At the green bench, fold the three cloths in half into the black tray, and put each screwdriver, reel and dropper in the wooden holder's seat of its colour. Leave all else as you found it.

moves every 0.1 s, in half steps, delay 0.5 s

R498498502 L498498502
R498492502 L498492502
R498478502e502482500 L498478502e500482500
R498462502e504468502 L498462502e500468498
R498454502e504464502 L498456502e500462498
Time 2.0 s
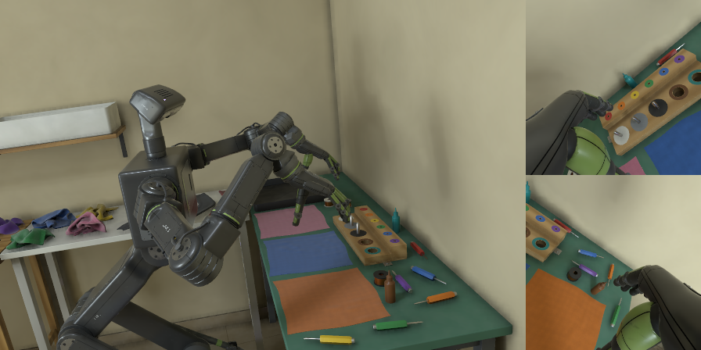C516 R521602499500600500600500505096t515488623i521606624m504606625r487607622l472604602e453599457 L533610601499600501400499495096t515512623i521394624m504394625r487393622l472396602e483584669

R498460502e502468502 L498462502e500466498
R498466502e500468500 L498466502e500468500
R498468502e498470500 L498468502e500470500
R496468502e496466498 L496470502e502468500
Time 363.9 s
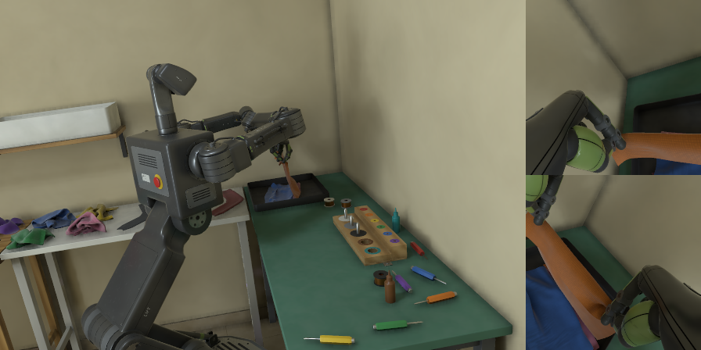C516 R502616696501600509589495545000t511550617i520538621m504562623r487547621l472549609e514563612 L502616746513599500417511446000t511449617i520461621m504438623r488453621l472451610e402579716

R500498496
hold
hold
hold
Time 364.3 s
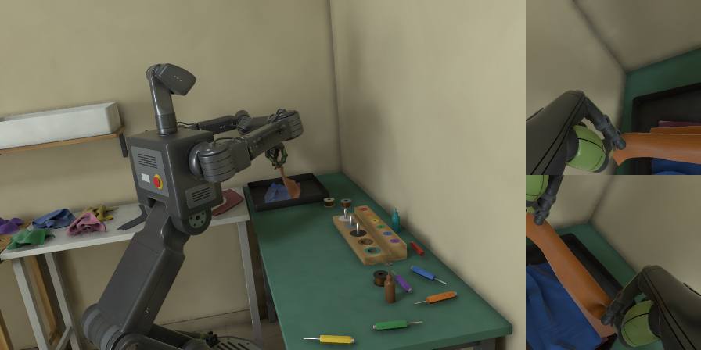C516 R497620696501600509589495545000t511550617i520538621m504562623r487547621l472549609e513565614 L498620746513599500417510446000t511449617i520461621m504438623r488453621l472451610e397581717

R500496496 L500496496
L502494496
hold
L500496496
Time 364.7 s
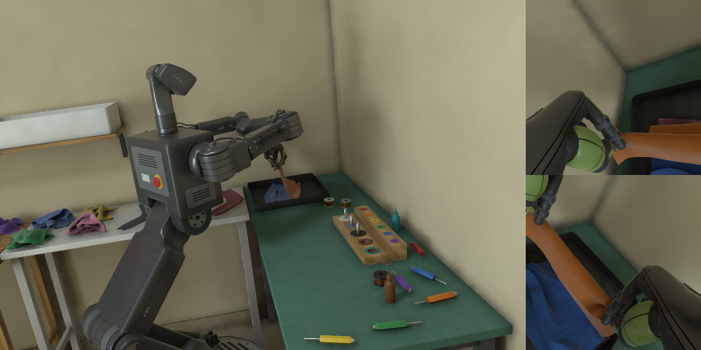C516 R497621696501600509589495545000t511550617i520538621m504562623r487547621l472549609e512565614 L497621746513599500416510446000t511449617i520461621m504438623r488453621l472451610e396582717

hold
Rt508518490
hold
hold
R492508496 L490508496
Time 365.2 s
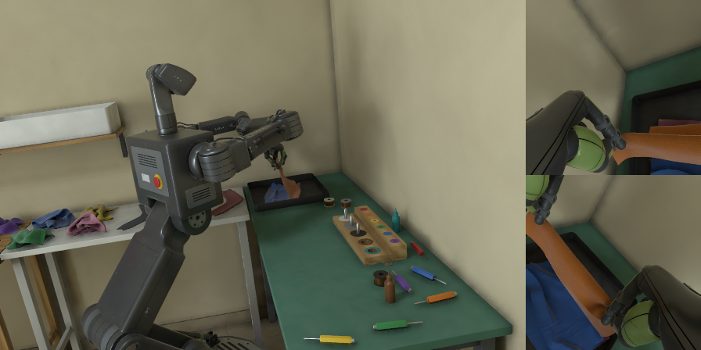C516 R497621695501600509589495545000t511550617i520538621m504562623r487547621l472549609e513565614 L497620745513599500416510446000t511449617i520461621m504438623r488453621l472451610e397581717

R482518496500498498500 L480518496
R476524496 L476524498
R478524496e492534512 L478522496
R480524496e494546510 L478522496
R478524496e494546508 L480522496
R476524496e490544510 L476522496e490506502
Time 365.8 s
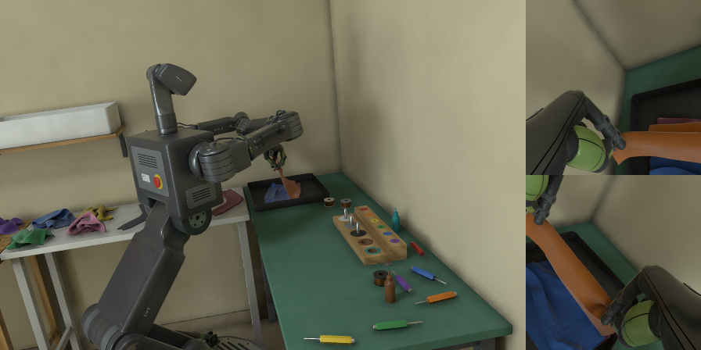C516 R496622695501600509589495545000t511550617i520538621m504562623r487547621l472549609e512565614 L496622745512599500416510446000t511449617i520461621m504438623r488453621l472451610e396582717

R474524496e486534510 L474524496e478510500
R474524496 L472524498
R474524496 L474524496
R480522498 L480520498
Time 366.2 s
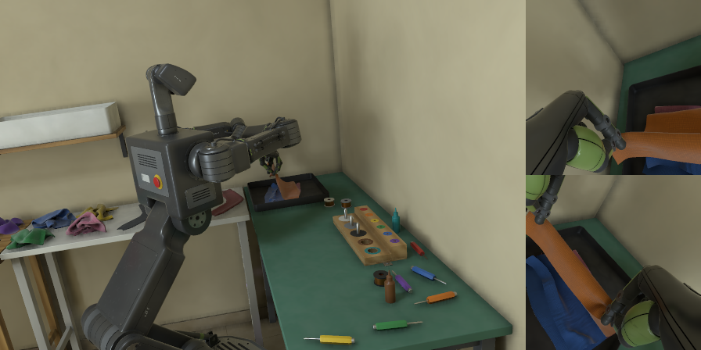C516 R491628695502600508589494545000t511550617i520538621m504562623r487547621l472549609e511572616 L491628745513599500417510446000t511449617i520461621m504438623r488453621l472451610e390584718

R490522498 L488520496
R502518496 L500520496
R514516496 L514516496
R522514496 L522512496
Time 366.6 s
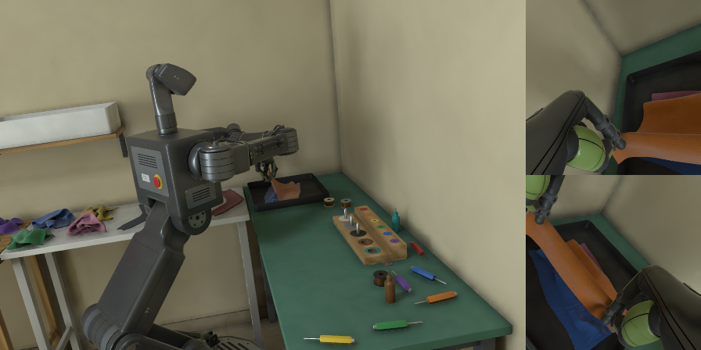C516 R485634695502600509589494545000t511550617i520538621m504562623r487547621l472549609e509579618 L485634745513599500417510446000t511449617i520461621m504438623r488453621l472451610e385586717

R526510498e508496494 L524510496
R530506498 L528508498
R532502498 L532504498
R534502496 L534502496
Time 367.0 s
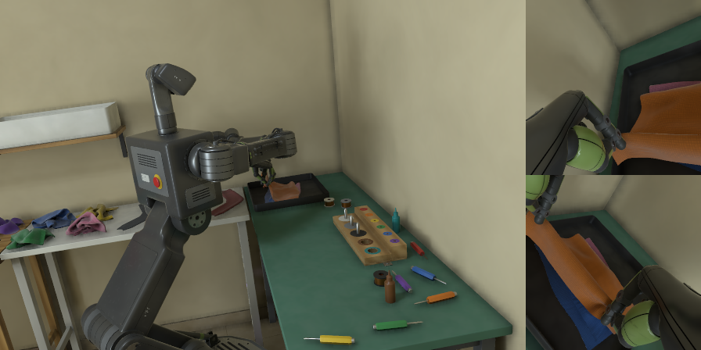C516 R484639695502600508589494545000t511550617i520538621m504562623r487547621l472549609e507582619 L484638745513599499417510446000t511449617i520461621m504438623r488453621l472451610e382588717

R534504496 L534502496
R532504498 L532504496
R528506498 L530506498
R528506498 L526506498
